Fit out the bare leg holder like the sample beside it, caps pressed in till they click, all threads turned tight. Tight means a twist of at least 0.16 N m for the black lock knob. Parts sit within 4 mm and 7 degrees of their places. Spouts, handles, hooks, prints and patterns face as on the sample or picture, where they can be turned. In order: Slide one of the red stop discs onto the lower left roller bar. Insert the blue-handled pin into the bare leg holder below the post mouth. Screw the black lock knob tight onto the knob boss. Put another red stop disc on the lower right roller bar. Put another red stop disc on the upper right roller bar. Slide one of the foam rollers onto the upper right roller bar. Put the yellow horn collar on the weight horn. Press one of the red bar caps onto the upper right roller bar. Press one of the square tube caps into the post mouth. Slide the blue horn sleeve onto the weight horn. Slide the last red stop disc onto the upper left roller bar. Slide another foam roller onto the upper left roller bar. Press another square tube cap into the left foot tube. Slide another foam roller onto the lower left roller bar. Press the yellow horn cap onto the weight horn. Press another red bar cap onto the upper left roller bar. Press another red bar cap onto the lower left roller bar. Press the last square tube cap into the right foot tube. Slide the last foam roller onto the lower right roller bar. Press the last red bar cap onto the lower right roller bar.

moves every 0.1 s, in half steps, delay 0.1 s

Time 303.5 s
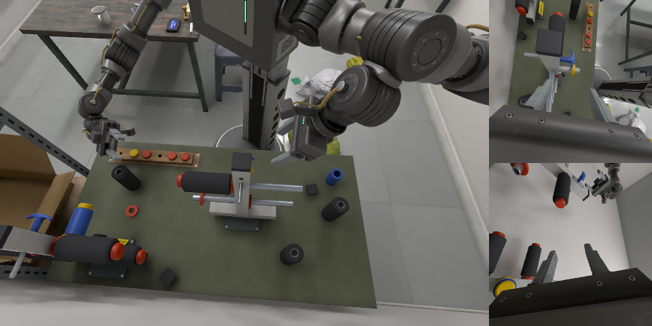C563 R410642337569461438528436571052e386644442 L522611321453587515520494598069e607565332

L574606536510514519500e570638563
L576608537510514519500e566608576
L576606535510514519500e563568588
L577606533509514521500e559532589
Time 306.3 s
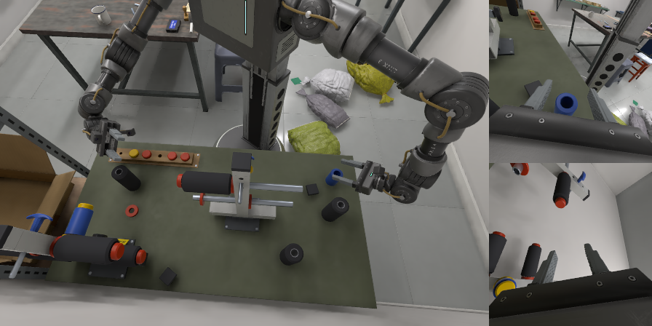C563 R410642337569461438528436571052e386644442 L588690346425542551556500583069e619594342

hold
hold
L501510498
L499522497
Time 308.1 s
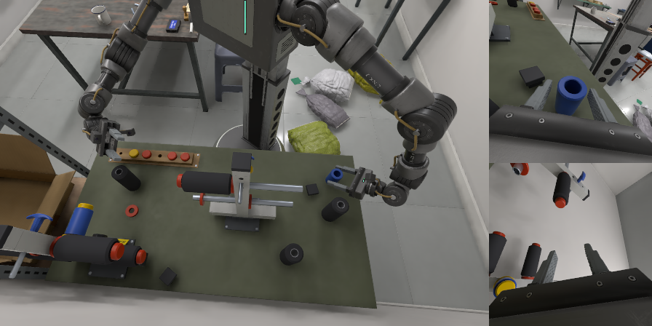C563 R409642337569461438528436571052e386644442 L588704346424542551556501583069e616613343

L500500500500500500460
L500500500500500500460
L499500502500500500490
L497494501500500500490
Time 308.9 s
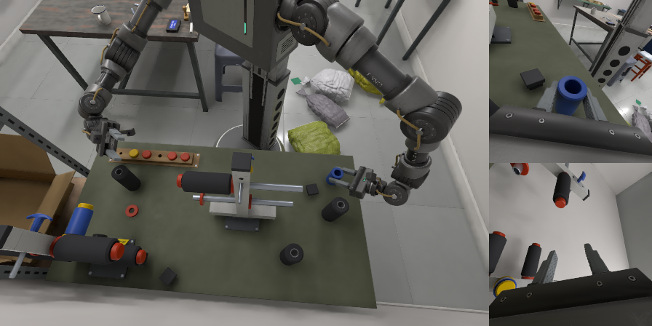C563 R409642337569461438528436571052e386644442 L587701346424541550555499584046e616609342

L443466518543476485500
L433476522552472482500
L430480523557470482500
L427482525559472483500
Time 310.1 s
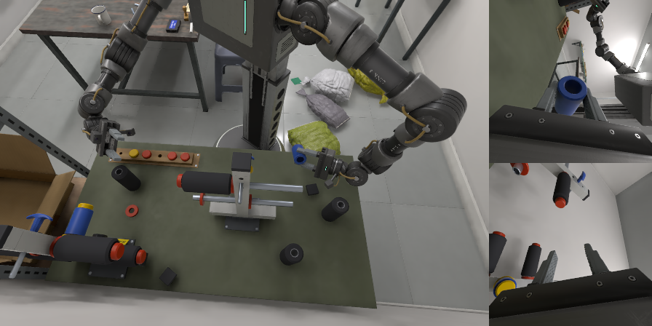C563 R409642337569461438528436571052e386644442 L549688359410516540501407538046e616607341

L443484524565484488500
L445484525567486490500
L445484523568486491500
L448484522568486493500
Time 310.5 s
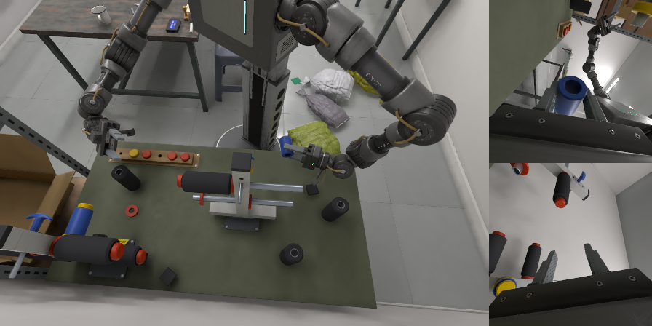C563 R409642337569461438528436571052e386644442 L537685364406505535492401492046e615613342

L451482519566488492500
L452482517567492495500
L454480514566492497500
L455482514568494497500
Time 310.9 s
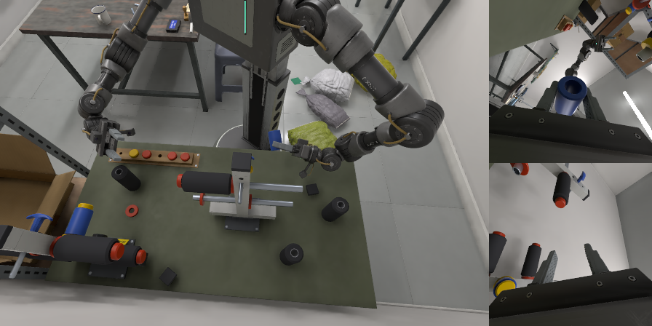C563 R409642337569461438528436571052e386644442 L527682368404495527490416447046e614620345

L459480511570494498500e488538513
L461480510569496500500
L463480507568496502500
L464480503568498504500
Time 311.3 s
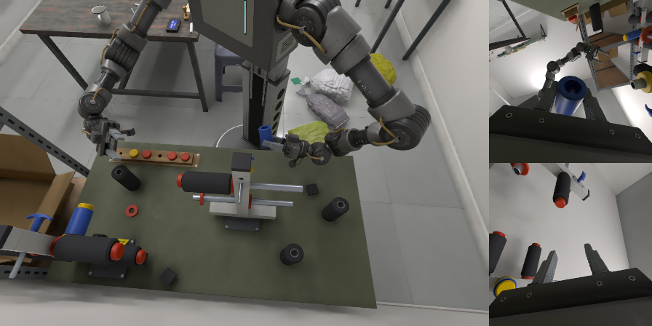C563 R409642337569461438528436571052e386644442 L518678370403484517492451413046e612627348

L465480501568500504500
L468480498567502506500
L471478497568502508500
L473478493568502508500
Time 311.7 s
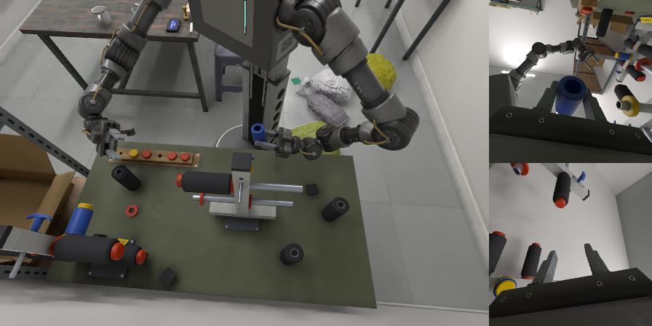C563 R409642337569461438528436571052e386644442 L511674370403475508493496400046e611634352

L476478490567504510500
L477476487568504513500
L478476485568506514500
L482476482567506516500e490524515
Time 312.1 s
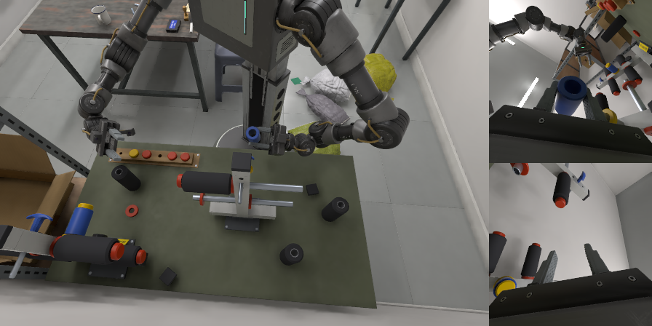C563 R409642337569461438528436571052e386644442 L506669368406467496490541410046e609640356

L483476478567508516500e490524515
L485476474566508518500e492522519
L488476471565510520500e494520519
L490476470565510522500e492520519
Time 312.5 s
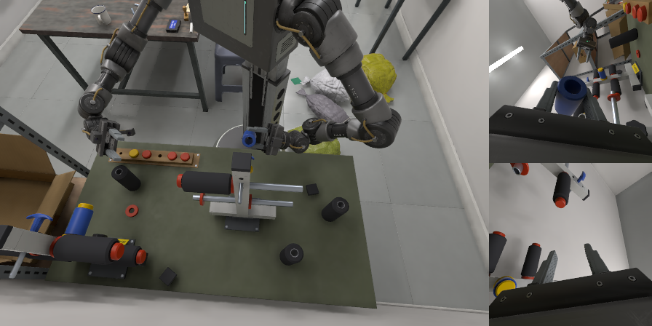C563 R409642337569461438528436571052e386644442 L502665364409461484479576438046e608645360

L490476466564510524500e493520517
L493476465561510525500e491518516
L495478464557510525500
L498482469547508521500
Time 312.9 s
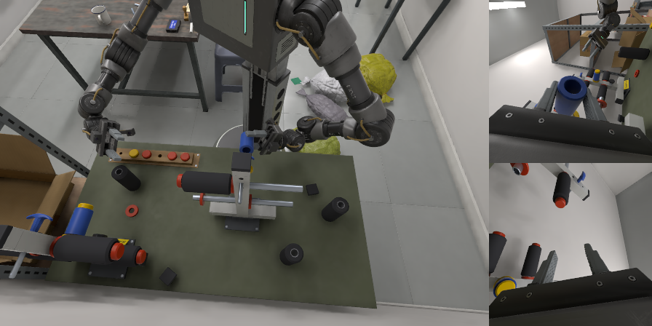C563 R409642337569461438528436571052e386644442 L500660357415456472461590478046e606649363

L498488478534506516500
L499492487520504510500
hold
hold
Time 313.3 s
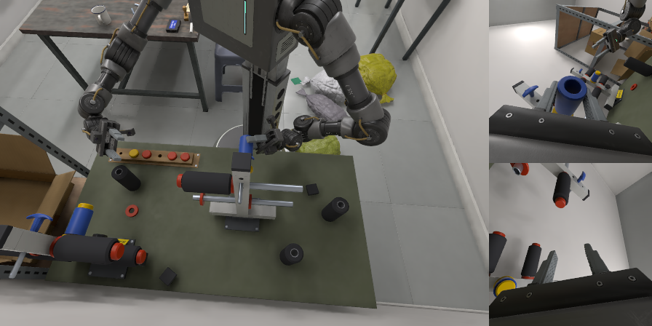C563 R409642337569461438528436571052e386644442 L500657352419454464450587503046e606650365

hold
L501498498
L500498496
L500498489
L500498485
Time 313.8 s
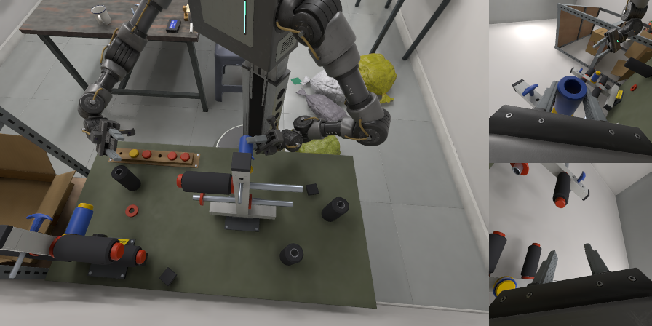C563 R409642337569461438528436571052e386644442 L500657352419454464450586503046e606650365

L499498476
L496500466
L495500448500498500500
L496500431
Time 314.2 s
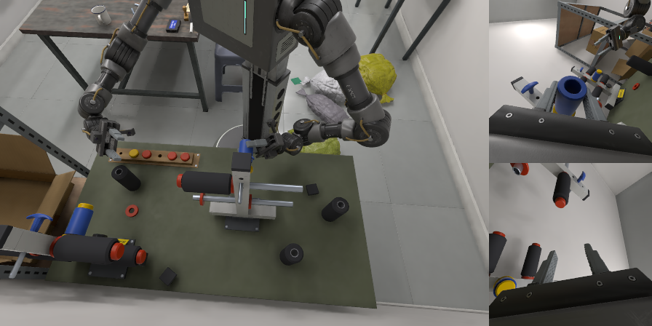C563 R409642337569461438528436571052e386644442 L500657347419454464450586503046e605649363

L495498427
L495498433
L495500453
L498500473
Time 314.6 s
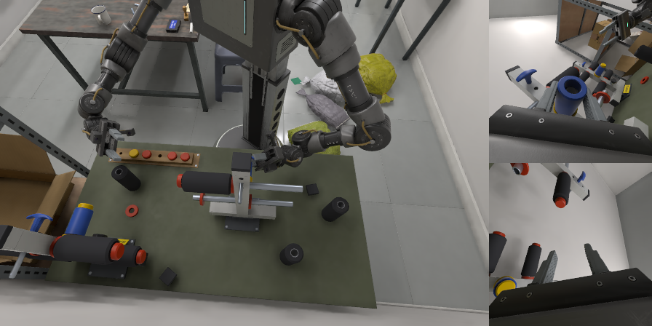C563 R409642337569461438528436571052e386644442 L499657333419454464450586503046e604648358

L500500489
hold
hold
hold
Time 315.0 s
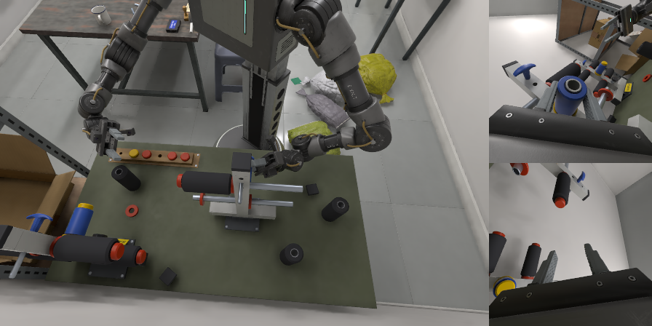C563 R409642338569461438528436572052e386644442 L498657330419454464450586503046e603647357

L500500496500500500513
hold
hold
hold
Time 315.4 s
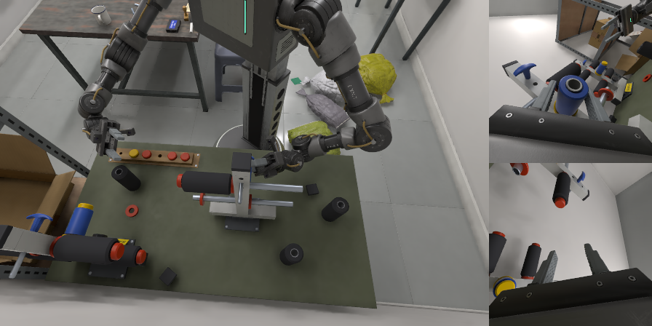C563 R409642338569461438528436571052e386644442 L499657329419454464450586503059e603647357

L505502504
L515508510e504498502
L532518517
L549528524
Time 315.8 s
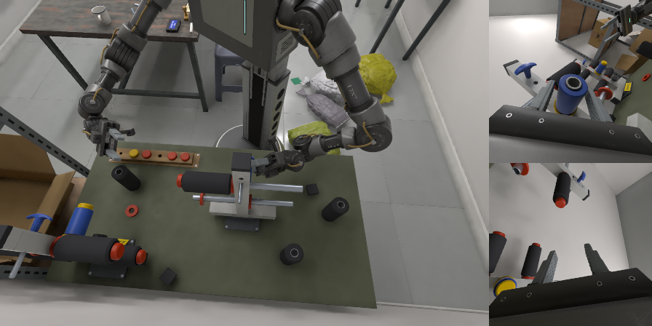C563 R409642337569461438528436571052e386644442 L500658330419454464450587503059e604647357

L552536543505502498507
L540542566514506493500
L513544590524510488500
L484550610532514485500
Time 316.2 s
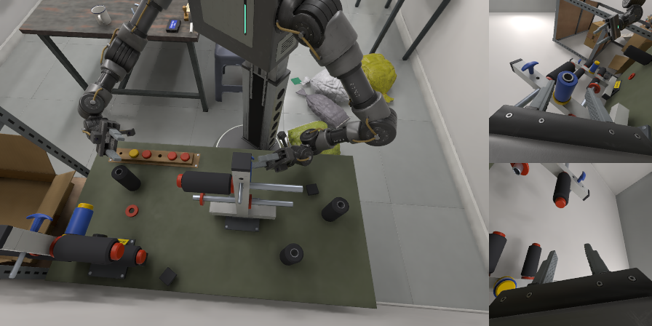C563 R409642337569461438528436571052e386644442 L509666340416460463453588510065e608646362

L450554607537514483500e493522523
L419556588540514482500e472536515
L393554556541514480500e453544505
L375548521542512481500e438548492
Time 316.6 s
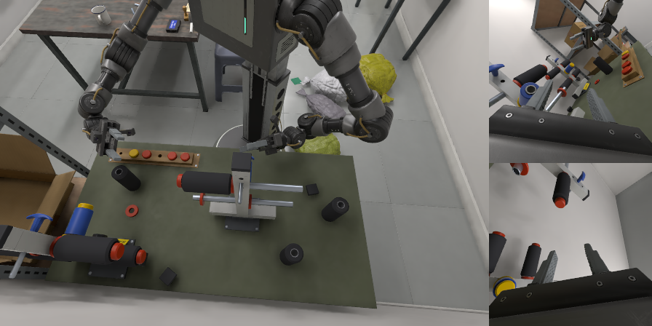C563 R409642337569461438528436571052e386644442 L497676360409479463465586537066e608650368

L366542489542510481500e425544476
L365538467542508481500e416538462
L367534450543506479500
L369532440544504477500
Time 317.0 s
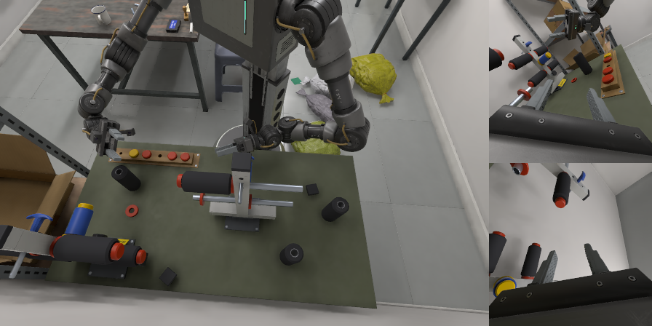C563 R409642337569461438528436571052e386644442 L471685358406502466479575563066e593659365

L387524443537502478500
L414518452528500483500
L437512464522498487500e448508483
L444508469519498490500e465532533
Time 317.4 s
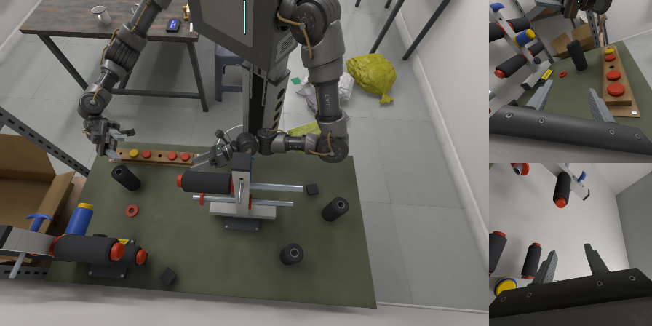C563 R409642337569461438528436571052e386644442 L451690347407521470488560579066e577663355

L443510470519498490500e462556582
L437514464522498487500e436568610
L428516454526496485500e397560605
L420520448528496483500e361546588
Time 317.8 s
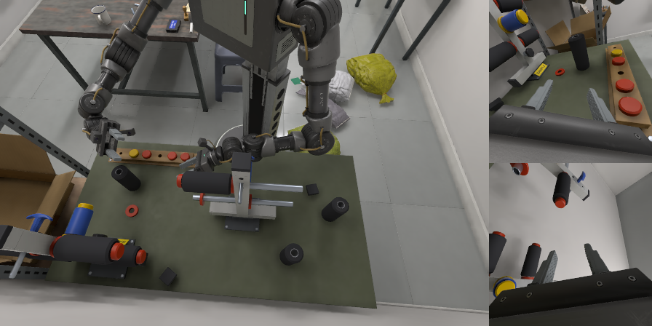C563 R410642337569461438528436571052e386644442 L438692341409531472490548587066e567672368

L406522440532494480500e328522557
L393524435537492478500e310494520
L381522430540488475500e304466489
L382524428538486475500e310440475
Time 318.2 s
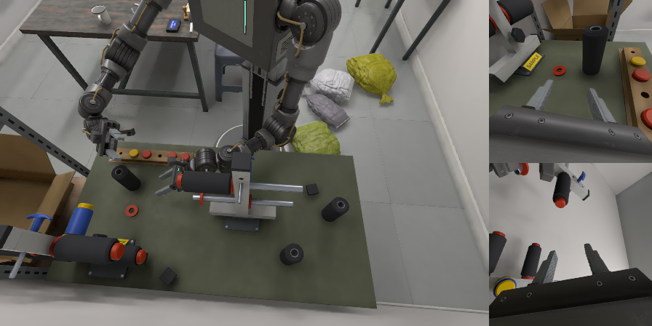C563 R409642337569461438528436571052e386644442 L418697328416549478491527596066e534677380

L390522432534486475500e325418468
L396520438533486477500e341400457
L418516452525488480500e384404446
L443510464517490485500
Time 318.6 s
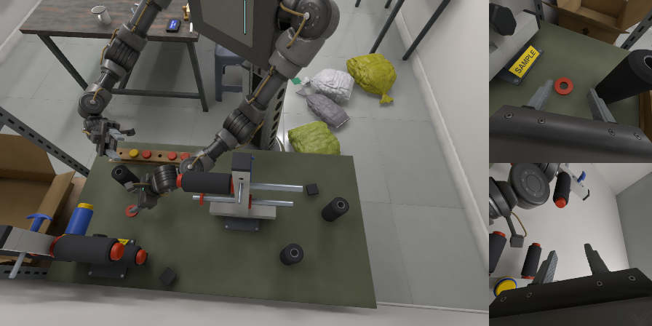C563 R409642337569461438528436571052e386644442 L396702315426566486485504599066e498662373

L474506474508492490500
hold
hold
L503498497498500499500
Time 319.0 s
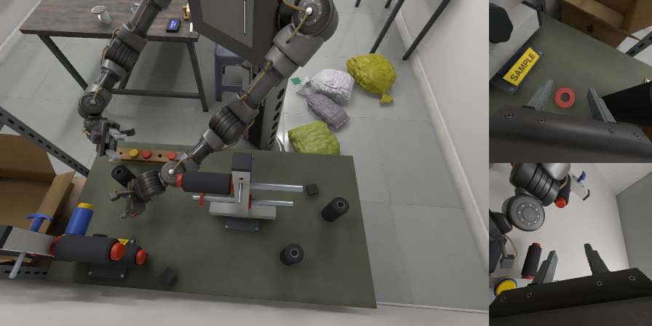C563 R409642337569461438528436571052e386644442 L390703312430571487481499598066e488650365

hold
L502506496
L504518495
L504532495
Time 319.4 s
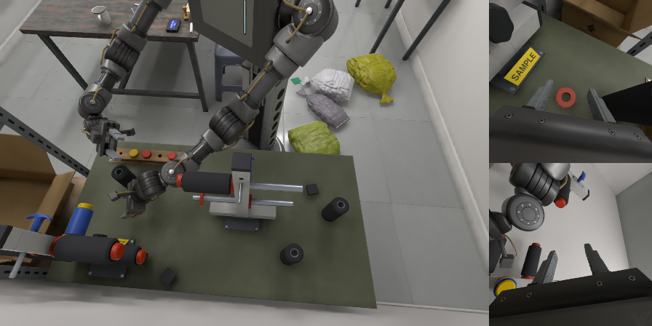C563 R409642337569461438528436571052e386644442 L390703311431571487481500598066e488650365

L503544497498498499500
L503548499
L503538499
L501522498
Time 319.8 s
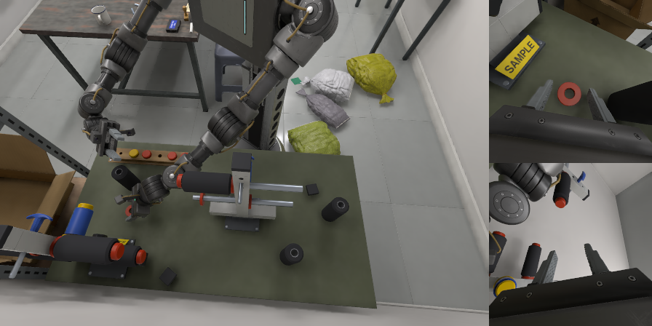C563 R409642337569461438528436571052e386644442 L391712311431571486481501598066e488648363

hold
hold
hold
L499500502500500500460
L500500500500500500460
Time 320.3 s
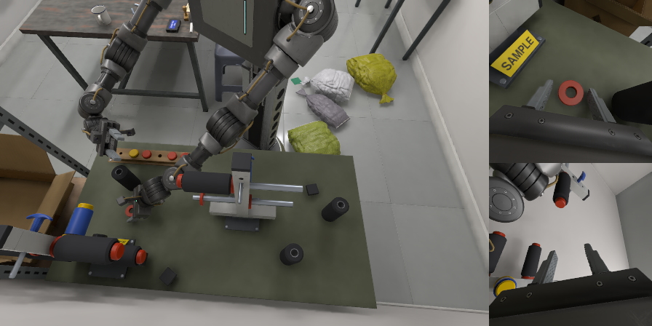C563 R409642337569461438528436571052e386644442 L391714311431571486481501598066e487646361

L500498500500500500460
L500498500500500500460
L500500500500500500490
L500500500500500500490
